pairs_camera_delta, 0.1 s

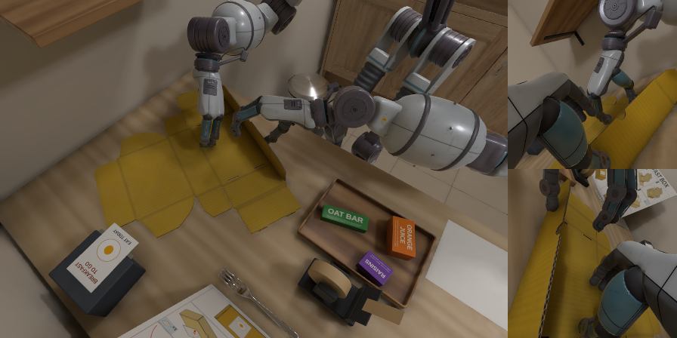R -133 -111 765, -25 58 78, 12 81 -57, 61, tips 20 18 153, 28 99 154, 6 98 154. L -3 -95 685, -55 44 71, 83 33 44, 69, tips 23 -10 153, 30 -99 155, 6 -99 154. Base. Camera 1381, 0 -55 -84

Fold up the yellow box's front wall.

R: position x=-1 y=+9 z=+16 rotation rx=+1.3 ry=+0.2 rz=-0.3 grip=-1 thumb thumb_x=+2 thumb_y=+0 thumb_z=+1 index index_x=+2 index_y=+0 index_z=+1 middle middle_x=+0 middle_y=+0 middle_z=+0 | L: position x=-26 y=+15 z=+0 rotation rx=-0.4 ry=+5.0 rz=+1.5 grip=-16 thumb thumb_x=-3 thumb_y=-11 thumb_z=-1 index index_x=+0 index_y=+0 index_z=+0 middle middle_x=+0 middle_y=+0 middle_z=+0 | base forward=+0 left=+0 turn_left=+0.0
